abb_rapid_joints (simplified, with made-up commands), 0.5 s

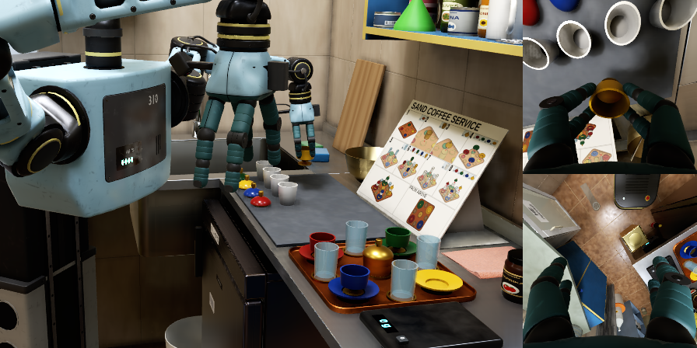R joints 148 52 -123 99 125 -102 -50, 423 -265 334, 0 0 -100, 0 100 0, 112, tips 19 -66 131, 19 66 131, -19 66 131, -19 -66 131. L joints 70 122 -81 83 -76 75 71, 201 710 123, 13 6 -99, -35 94 1, 34, tips 19 24 130, 19 -26 131, -19 -26 131, -19 25 131. Torso joints 735. Base. Camera 710 -939 526, -35 90 -27, 93 37 3
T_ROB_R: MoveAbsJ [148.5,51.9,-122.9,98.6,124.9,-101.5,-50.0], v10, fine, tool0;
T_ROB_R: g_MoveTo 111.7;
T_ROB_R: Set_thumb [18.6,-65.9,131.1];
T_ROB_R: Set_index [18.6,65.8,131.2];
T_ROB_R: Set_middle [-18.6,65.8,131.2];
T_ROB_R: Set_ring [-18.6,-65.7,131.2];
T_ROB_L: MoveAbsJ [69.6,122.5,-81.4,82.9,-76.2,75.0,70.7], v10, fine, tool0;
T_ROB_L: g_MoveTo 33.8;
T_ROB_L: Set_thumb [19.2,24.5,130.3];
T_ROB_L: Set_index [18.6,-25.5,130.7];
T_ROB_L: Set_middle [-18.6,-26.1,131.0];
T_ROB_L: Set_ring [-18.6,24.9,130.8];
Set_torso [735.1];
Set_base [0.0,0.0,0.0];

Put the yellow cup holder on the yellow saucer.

T_ROB_R: MoveAbsJ [148.5,52.0,-122.9,98.6,125.0,-101.6,-50.0], v10, fine, tool0;
T_ROB_R: Set_thumb [18.6,-65.8,131.2];
T_ROB_R: Set_index [18.6,65.7,131.2];
T_ROB_R: Set_middle [-18.6,65.7,131.2];
T_ROB_L: MoveAbsJ [67.6,117.9,-73.8,102.6,-81.1,76.0,92.5], v300, fine, tool0;
T_ROB_L: g_MoveTo 19.3;
T_ROB_L: Set_thumb [18.9,17.0,128.2];
T_ROB_L: Set_index [18.6,-12.9,127.3];
T_ROB_L: Set_middle [-18.6,-12.4,127.4];
T_ROB_L: Set_ring [-18.6,12.6,127.5];
Set_base [0.1,0.0,0.0];
